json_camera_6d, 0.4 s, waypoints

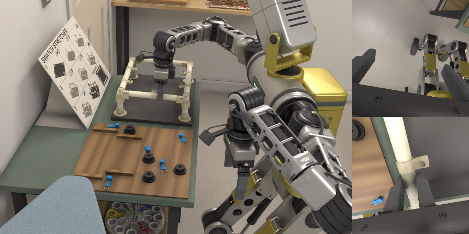R -55 -78 1651, -8 85 53, 7 -52 85, 20. L 139 145 1095, -5 85 53, -11 -53 84, 110. Base. Camera 920, 5 -85 -53
{"right": {"position": [-0.055, -0.078, 1.651], "rotation": [-0.995, -0.102, 0.019, 0.071, -0.525, 0.848], "gripper": 0.020}, "left": {"position": [0.139, 0.145, 1.095], "rotation": [-0.992, 0.016, -0.123, -0.112, -0.533, 0.838], "gripper": 0.110}, "base": [0.000, 0.000, 0.000]}

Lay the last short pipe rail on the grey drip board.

{"right": {"position": [-0.055, -0.073, 1.654], "rotation": [-0.996, -0.086, 0.029, 0.070, -0.526, 0.847], "gripper": 0.000}, "left": {"position": [0.139, 0.145, 1.095], "rotation": [-0.992, 0.016, -0.123, -0.113, -0.534, 0.838], "gripper": 0.110}, "base": [0.000, 0.000, 0.000]}
